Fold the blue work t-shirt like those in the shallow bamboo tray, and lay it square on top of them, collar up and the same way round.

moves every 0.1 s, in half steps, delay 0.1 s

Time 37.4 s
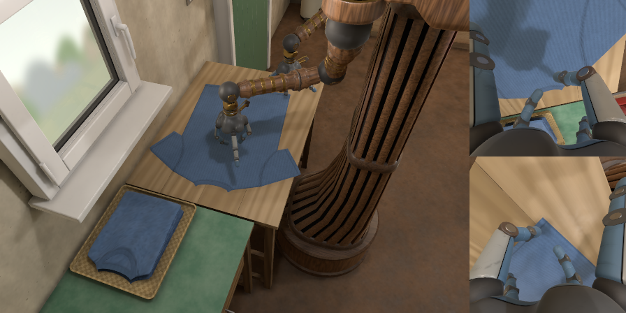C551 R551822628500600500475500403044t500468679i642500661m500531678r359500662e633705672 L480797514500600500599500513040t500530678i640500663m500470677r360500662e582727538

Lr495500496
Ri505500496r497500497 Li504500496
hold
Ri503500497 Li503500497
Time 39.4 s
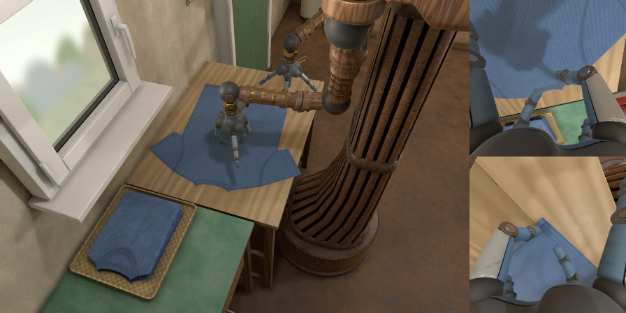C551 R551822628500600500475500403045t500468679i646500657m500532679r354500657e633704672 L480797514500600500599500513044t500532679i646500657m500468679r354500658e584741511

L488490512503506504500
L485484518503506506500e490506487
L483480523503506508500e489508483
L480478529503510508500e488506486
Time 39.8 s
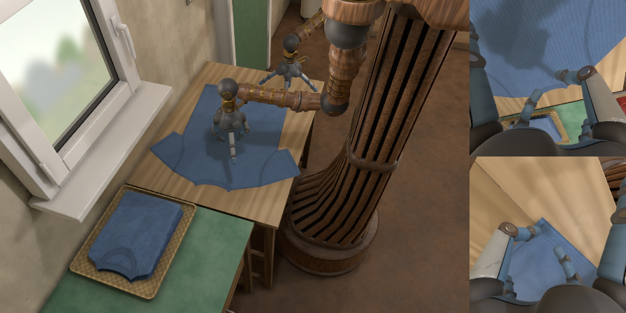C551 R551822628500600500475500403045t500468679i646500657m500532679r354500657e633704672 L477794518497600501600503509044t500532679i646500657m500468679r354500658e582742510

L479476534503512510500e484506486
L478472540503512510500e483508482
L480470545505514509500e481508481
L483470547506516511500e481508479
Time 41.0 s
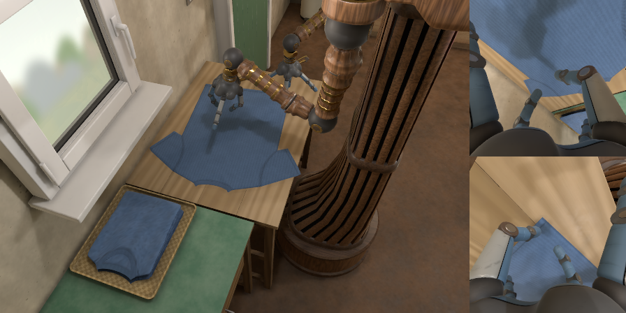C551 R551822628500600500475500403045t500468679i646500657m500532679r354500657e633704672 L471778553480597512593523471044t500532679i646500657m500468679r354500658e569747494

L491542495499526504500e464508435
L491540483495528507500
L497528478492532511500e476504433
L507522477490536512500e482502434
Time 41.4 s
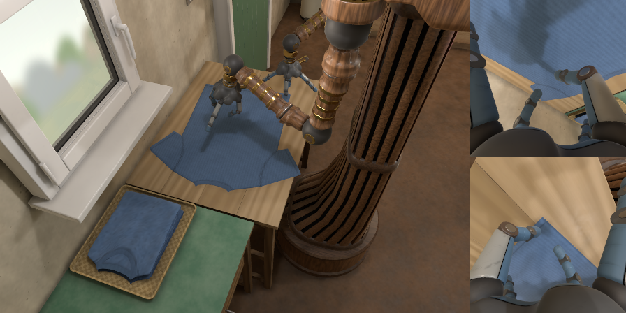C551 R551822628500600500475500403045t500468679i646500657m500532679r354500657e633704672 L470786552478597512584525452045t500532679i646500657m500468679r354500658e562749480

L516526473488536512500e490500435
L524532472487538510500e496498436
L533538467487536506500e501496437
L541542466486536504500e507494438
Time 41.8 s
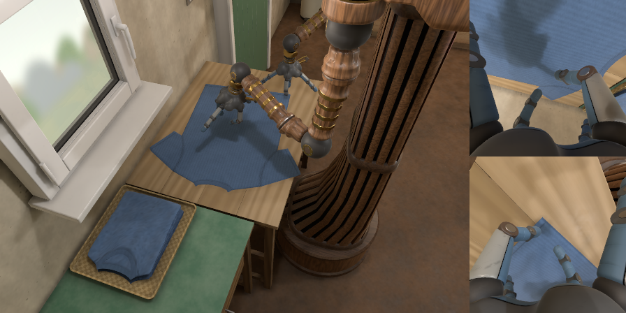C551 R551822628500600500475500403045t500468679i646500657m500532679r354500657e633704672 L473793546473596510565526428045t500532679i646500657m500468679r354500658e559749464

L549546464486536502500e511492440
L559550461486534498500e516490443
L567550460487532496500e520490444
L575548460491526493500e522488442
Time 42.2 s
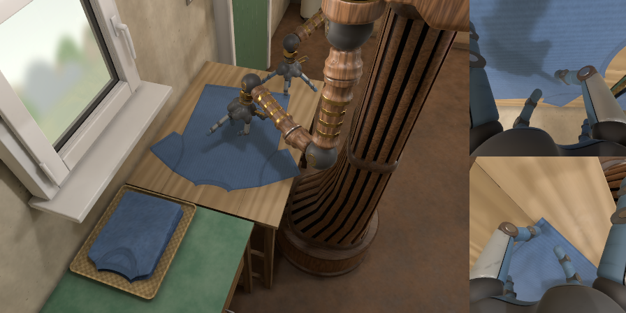C551 R551822628500600500475500403045t500468679i646500657m500532679r354500657e633704672 L485804539474596506543517411045t500532679i646500657m500468679r354500658e561747450

L585544461493518491500e522486442
L593536460494510489500e522484444
L593530462496506488500e523484448
L593528462496504486500e521484452
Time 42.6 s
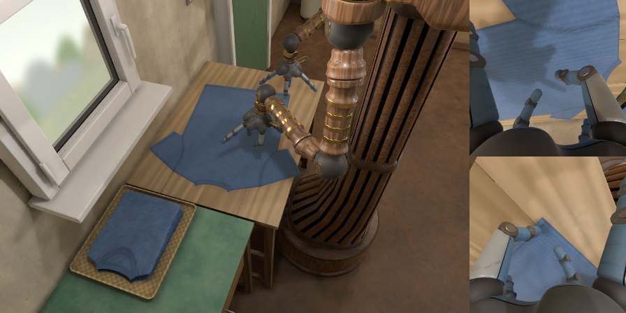C551 R551822628500600500475500403045t500468679i646500657m500532679r354500657e633704672 L504813530480598504532511406045t500532679i646500657m500468679r354500658e566744437

L589524462498504486500e520484457
L585520463498502486500e520484459
L582518464496502486500e519484465
L576514466496502488500e518484469
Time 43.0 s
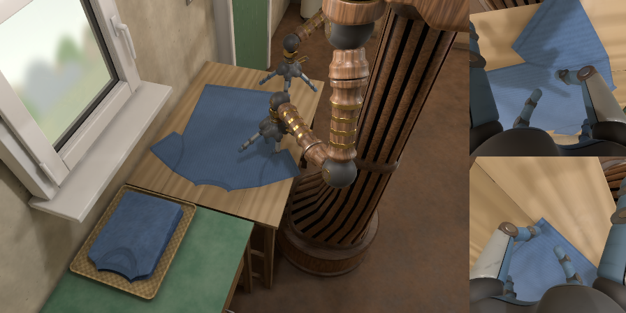C551 R551822628500600500475500403045t500468679i646500657m500532679r354500657e633704672 L524818522489599502531506405045t500532679i646500657m500468679r354500658e571740426

L569510472498502488500
L559508475499500490500
L549506478499500492500
L542504482499500492500
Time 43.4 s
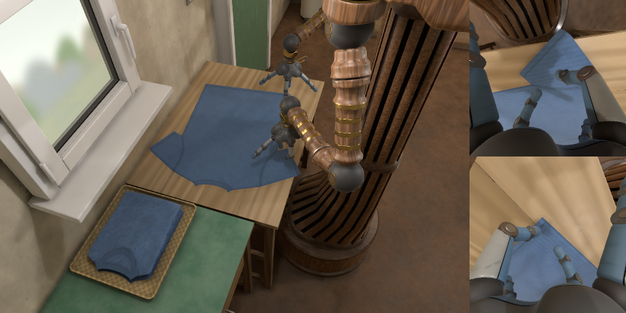C551 R551822628500600500475500403045t500468679i646500657m500532679r354500657e633704672 L538820517496600501530502405045t500532679i646500657m500468679r354500658e574736419

L530502485499500494500
L521502489
L511500494500500498500
L504500497
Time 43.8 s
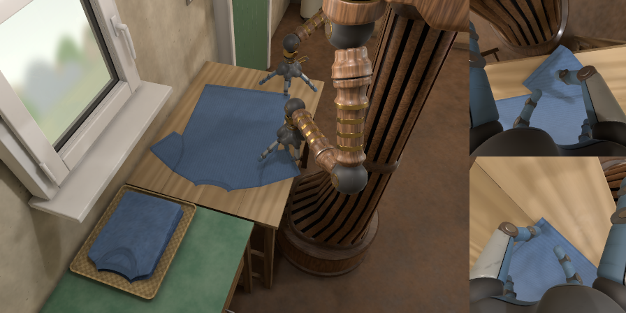C551 R551822628500600500475500403045t500468679i646500657m500532679r354500657e633704672 L544821514499600500530500405045t500532679i646500657m500468679r354500658e576735416

hold
hold
hold
R502502498 L502502498
R501504496 L502506498
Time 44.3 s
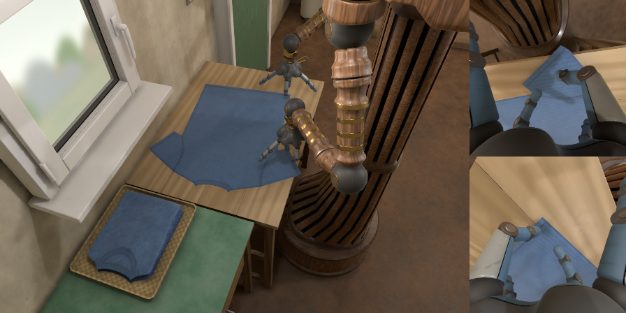C551 R551822628500600500475500403045t500468679i646500657m500532679r354500657e633704672 L544821514500600500530500405045t500532679i646500657m500468679r354500658e576735416

R501508496 L502510498
R503512495 L504514499
R503518495 L506520499
R501520494 L506524499
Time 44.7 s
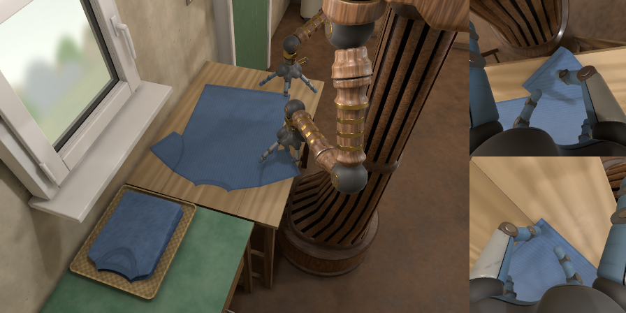C551 R551824628500600500475500403045t500468679i646500657m500532679r354500657e632705671 L545823514500600500530500405045t500532679i646500657m500468679r354500658e576735417

R501520492 L506524499500498500500
R503520493 L504524499
R503522493 L504524497
R503520493 L506522499
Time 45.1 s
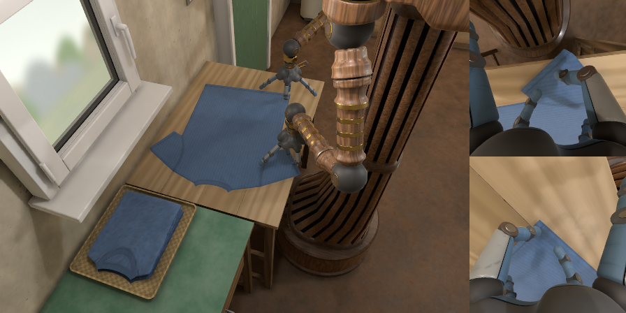C551 R551829627500600500475500403045t500468679i646500657m500532679r354500657e631708670 L545829515500600500531500405045t500532679i646500657m500468679r354500658e576736418

R503518493 L506520499
R501514496 L504518499
R501510496e501510492 L502512498
R501506496 L502506498
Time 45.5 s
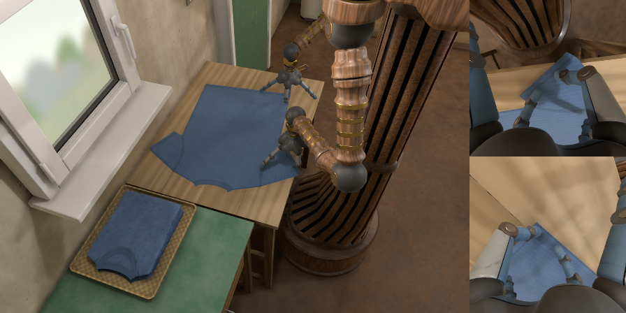C551 R552833626500600500475500403045t500468679i646500657m500532679r354500657e630710668 L546833515500600500531500405045t500532679i646500657m500468679r354500658e577736419

L502502498
L502502498500498500500
hold
hold
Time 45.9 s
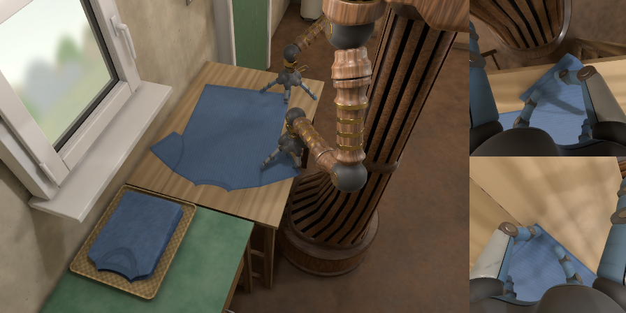C551 R552834625500600500475500403045t500468679i646500657m500532679r354500657e631711668 L546834515500600500531500405044t500532679i646500657m500468679r354500658e577736419

R502500498 Lm500499500
R502502498 L502502500
hold
L502502498
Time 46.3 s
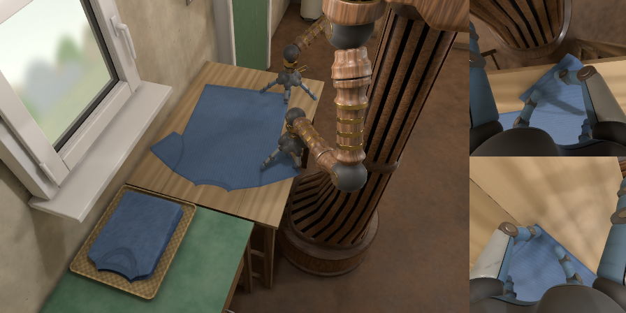C551 R552835625500600500475500403045t500468679i646500657m500532679r354500657e630711668 L546835515500600500532500405044t500532679i646500657m500468678r354500658e577737419

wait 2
R502502498 Lm500499501
hold
R502502498m500501501
hold
Rt500500501
Lm500498501
Rt500502501m500498501 Lt500498500m500502500
Rt500505500m500496500 Lt500495500m500505500
R499504496t500506500m500495500
R499504496t500506500m500495500 Lt500495500m500505500
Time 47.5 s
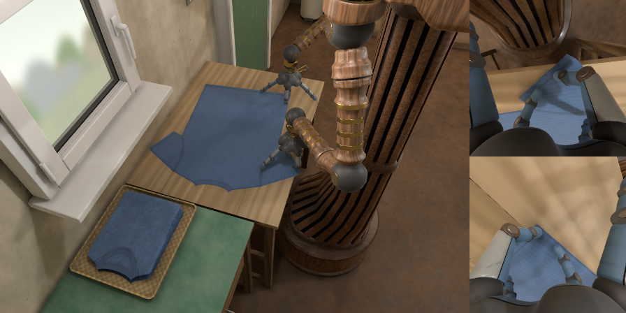C551 R552835625500600500475500403038t500471679i646500657m500529679r354500657e630711667 L546835515500600500532500405039t500529679i646500657m500471679r354500658e577737419

R501504496t500505500m500495500 Lt500495500m500505500
R501504496t500505500m500495500 Lm500505500
R501504496t500505500m500495500 Lt500496500m500505500
R501502496t500505500m500496500 Lt500496500m500505500
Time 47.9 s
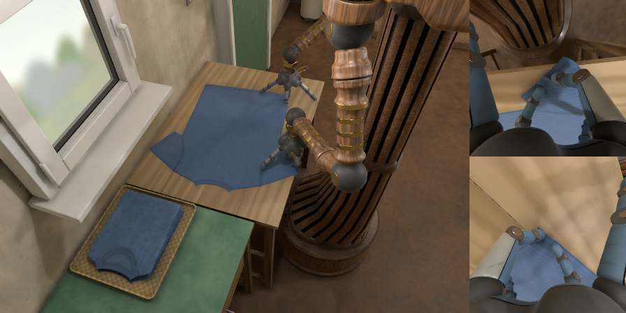C551 R551835624500600500475500403026t500479679i646500657m500524679r354500657e630711667 L546835515500600500532500405028t500523679i646500657m500476679r354500658e577737419

R501502496t500504500m500496500 Lt500496500m500505500
R501504496t500504500m500495500 Lt500496500m500505500
R501502496t500504500 Lt500496500m500505500
Rt500504500m500496500 Lt500496500m500505500
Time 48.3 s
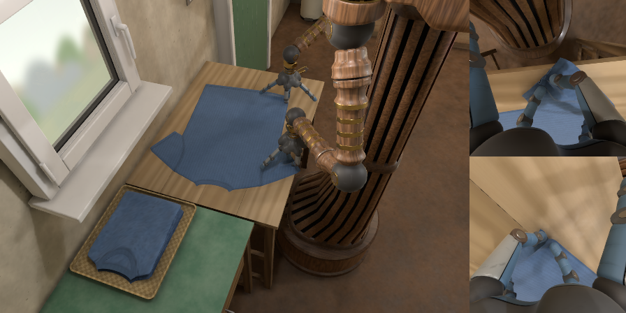C551 R551835624499600500475500403015t500485678i646500657m500519678r354500657e630711667 L546835515500600500532500405018t500518679i646500657m500481679r354500658e577737419

R502502498t500504500m501496500 Lt500495500m500505500
R501502496t500504500m501496500 Lt500495500m500506500
Rt500504500m501496500 Lt500495500m500506499
R500502498t500504500m500496500 Lt500495500m500506499
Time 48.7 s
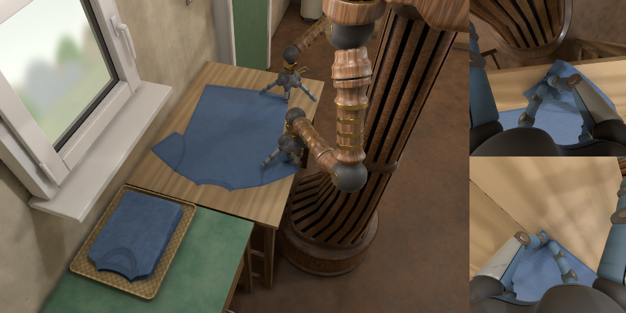C551 R551835623499600500475500403006t500489679i646500657m500514678r354500657e630712667 L546835515500600500532500405007t500513679i646500657m500486679r354500658e577737419

R499502496t500504500m500496500 Lt500495500m500506500
Rt500504500m500496500 Lt500495500m500506500
R501502496t500504500m500495500 Lt500494499m500501499
R501504496t500512492i497500503m500484490r503500503 Lt500495499m501504498
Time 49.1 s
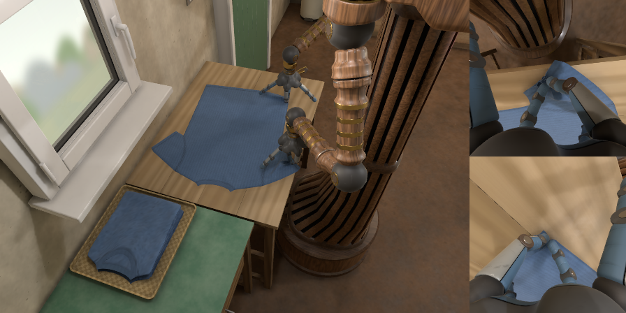C551 R551835622500600500475500403001t500492680i646500657m500512679r354500657e629712667 L546834515500600500532500405000t500510680i646500657m499490681r354500658e577736419

R501504494t500525483i493500506m500467476r507500506 Lt500485491i496500503m501522487r503500503
Rt500535473i493500506m500455461 Lt500475482i493500506m501538473r507500506
R499504496t500534475i492500506m500456463r508500506 Lt500467474i492500506m500548459r507500506
R501504494i492500506r508500506 Li492500506r508500506
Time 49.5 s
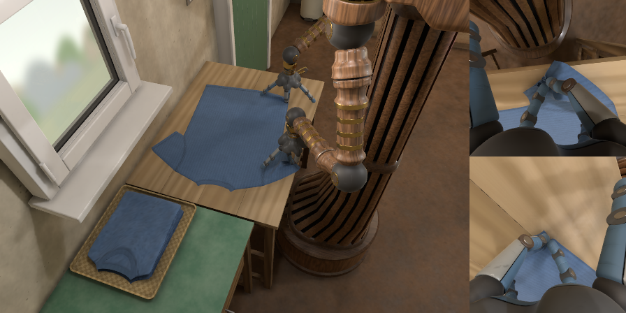C551 R551835622500600500475500403000t500492679i640500663m500511679r360500663e629712666 L546834515500600500532500405000t500509680i642500661m500490680r358500661e577737419

R501504494i492500506r508500506 Li492500506r508500506
Ri492500505r508500505 Li492500505r508500506
Ri492500505r508500505 Li492500505r508500505
Ri492500505r508500505 Li492500505r508500505
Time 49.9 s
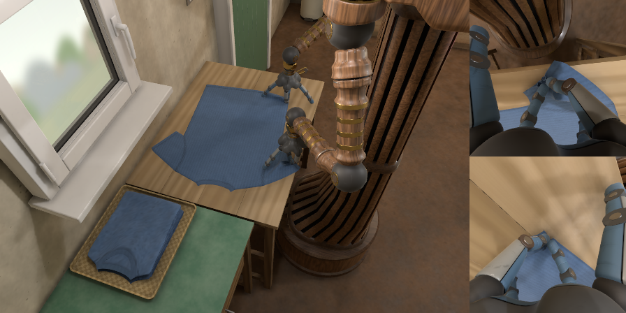C551 R551835621500600500475500403000t500492679i630500669m500511679r370500669e629713666 L546834515500600500532500405000t500508680i632500668m499490680r367500668e577737419

Ri492500505r508500505 Li492500505r508500505
Ri491500505r508500504 Li492500505r508500505
Ri494500503 Li491500504
Rr504500502 Li492500504
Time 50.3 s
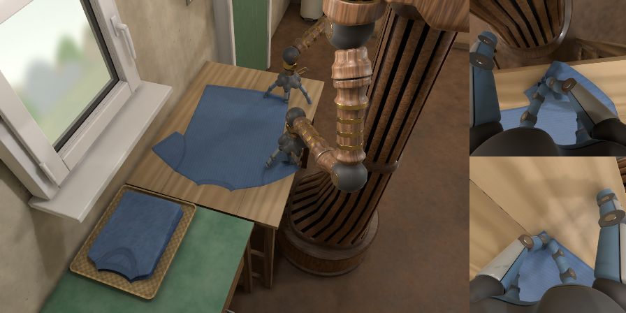C551 R551835621500600500475500403000t500492679i621500675m500511679r379500675e629713666 L546834515500600500532500405000t500508680i623500674m499490680r377500674e577737419

Ri497500501r504500502 Lr501500500
Ri497500501
Ri497500501 Lr501500500
Lr503500501
Li499500500r504500501
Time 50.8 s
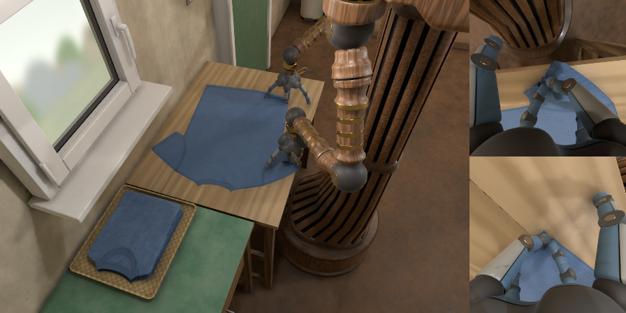C551 R551835621500600500475500403000t500492679i616500677m500511679r384500677e629712666 L546834515500600500532500405000t500508680i616500677m499490680r381500676e577737419

Lr504500501
hold
Lr501500501
hold
R501502496 L501500496
R502498498 L501496496
R500492498 L502490498
R500488500m500455462 L502482498
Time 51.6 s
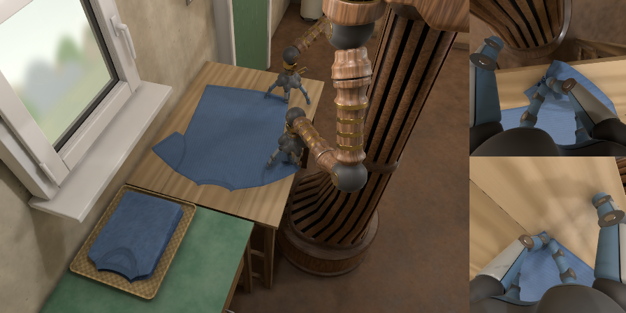C551 R551834621500600500475500403000t500492679i616500677m500511679r384500677e629712666 L546834515500600500532500405000t500508680i615500677m499490680r384500677e577737419

R502484500 L502478498
R502480500 L502476498
R502480500e506496501 L502476498
R502484500 L502480498
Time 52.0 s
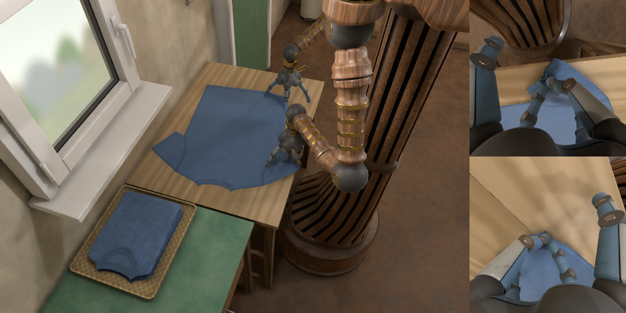C551 R551831621500600500475500403000t500492679i616500677m500511679r384500677e630711668 L546829515500600500532500405000t500508680i615500677m499490680r384500677e577736418

R502488498 L500484498
R500490498 L500490498
L502496498
L502498498
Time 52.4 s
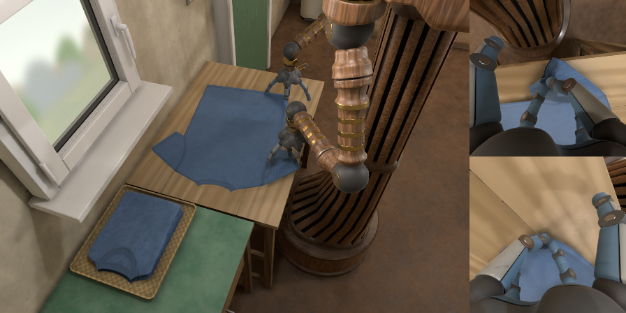C551 R551828622500600500475500403000t500492679i616500677m500511679r384500677e631710668 L546826515500600500532500405000t500508680i615500677m499490680r384500677e577736418

hold
hold
hold
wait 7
B498500500
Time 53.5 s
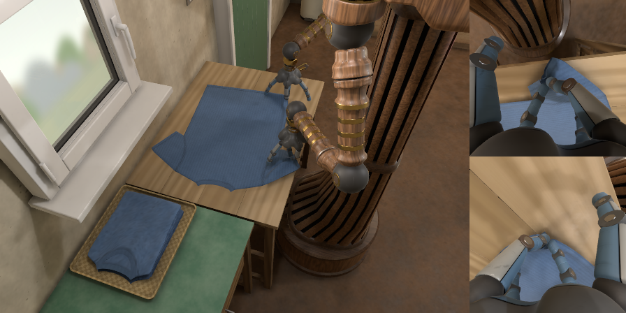C551 R551828621500600500475500403000t500492679i616500677m500511679r384500677e631710668 L546826515500600500532500405000t500508680i615500677m499490680r384500677e577736418

B489500500
B474500500
R508496497 B459500500
B449500500
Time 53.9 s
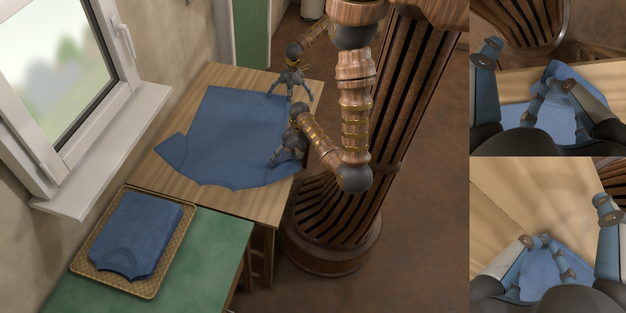C551 R557829620500600500475500403000t500492679i615500677m500511679r384500677e636710667 L552826513501600499532499405000t500508680i615500677m499490680r384500677e582736416

B446500500
B449500500
B458500501
B472500501
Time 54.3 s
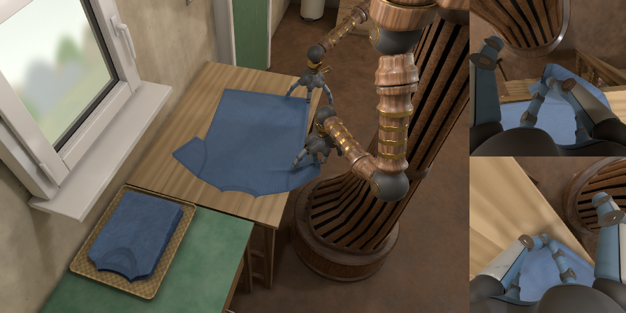C551 R581828612499600500475500403000t500492679i616500677m500511679r384500677e657710660 L576825505500600500532500405000t500508680i615500677m499490680r384500677e604735409

B489500500
hold
hold
R498500500500500498500 Lm502545461
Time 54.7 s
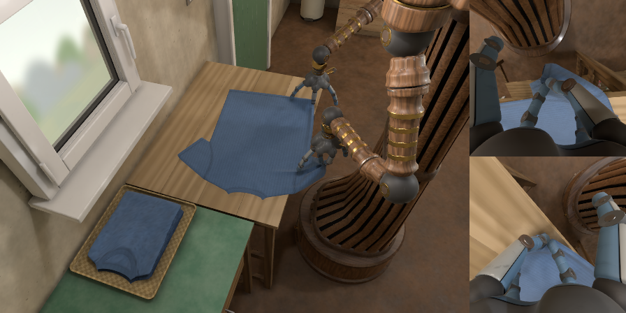C551 R584828611499600500475500403000t500492679i616500677m500511679r384500677e664710657 L579826504500600500532500405000t500505678i615500677m498493678r384500677e611736407

Lt500471477
hold
hold
R502500498
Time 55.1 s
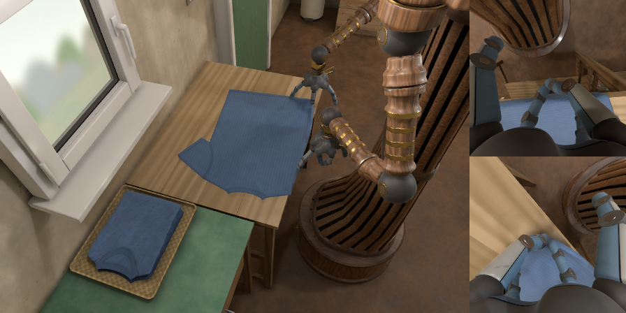C551 R584828611500600500475500403000t500492679i616500677m500511679r384500677e663710658 L580826504500600500532500405000t500505678i615500677m498493679r384500677e611736407

hold
Lm502543462
Lt500476481i494500503m502537469r506500502
Lt500482486i491500503m502529477r509500503
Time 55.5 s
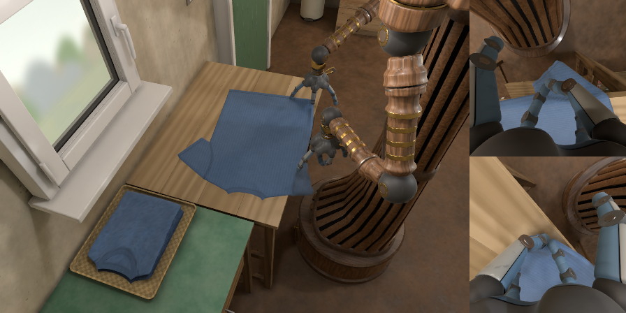C551 R584829611500600500475500403000t500492679i616500677m500511679r384500677e663710658 L579826504500600500532500405000t500505678i615500677m498493679r384500677e611736407

Lt500488491i491500503m502521485r509500503
Lt500494495i491500503m502511492r509500503
Lt500500499m502501499r507500502
Lt500501499i508500497m502501499r492500497
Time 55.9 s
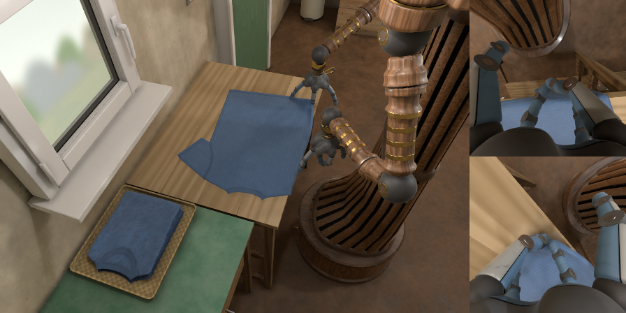C551 R584828611500600500475500403000t500492679i616500677m500511679r384500677e663710658 L580826504500600500532500405000t500507678i604500681m498493678r395500681e611736407

Li518500493m502501499r482500493
Li521500491r479500491
Li517500492r484500492
Li511500494r489500494
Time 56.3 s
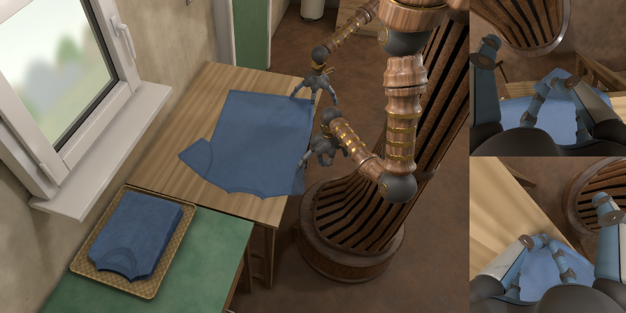C551 R584828611500600500475500403000t500492679i616500677m500511679r384500677e663710658 L579826504500600500532500405000t500509678i621500674m499492678r379500674e611736407

Li507500496r493500496
Lr496500498
Lt500498499i503500499r497500499
Li502500499r498500499
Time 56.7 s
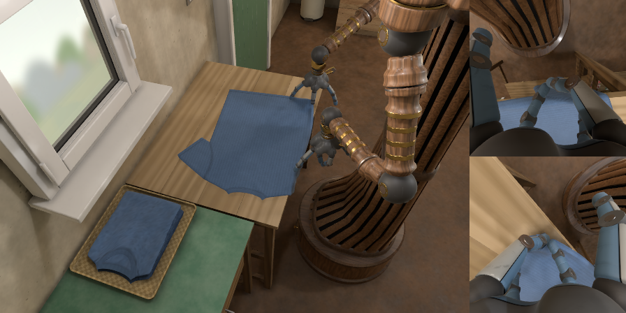C551 R584828611500600500475500403000t500492679i616500677m500511679r384500677e663710658 L580826504500600500532500405000t500509678i630500669m499492678r370500669e611736407

Lm501502499
hold
hold
hold
